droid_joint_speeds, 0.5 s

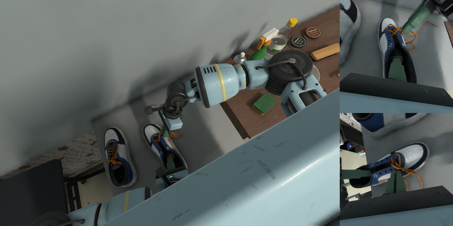R joints 108 32 -98 95 -69 58 -22, 479 -46 92, -16 50 -85, 95 -17 -28, 3. L joints 107 16 -113 135 -154 89 109, 378 2 82, 65 -24 -72, -33 -94 2, 0. Torso joints 441. Base. Camera 307 -37 744, 33 -11 -94, -59 -80 -11

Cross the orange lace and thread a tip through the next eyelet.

[0.00, -0.07, 0.07, -0.19, 0.11, 0.29, -0.52, 0.94, 0.00, 0.00, 0.00, 0.00, 0.00, 0.00, 0.00, 1.00, 0.000, 0.000, 0.000, 0.000]
